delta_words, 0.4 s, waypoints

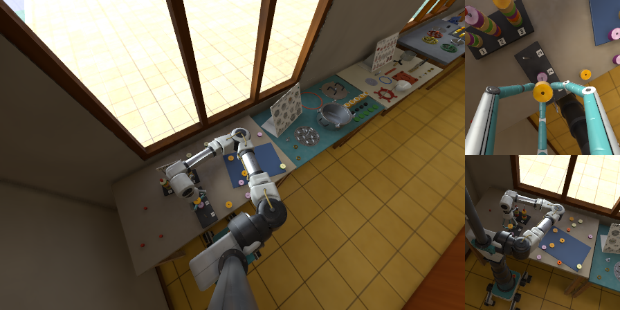R -206 916 197, 0 100 1, 87 0 -49, 38, tips 0 -25 199, 23 13 199, -22 13 199. Base. Camera 1093, 0 88 48, 100 0 0

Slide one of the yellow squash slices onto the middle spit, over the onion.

R left 2 down 52 away 1 tipaway 0 close 15t500509498i487494496m514493496 B500500500
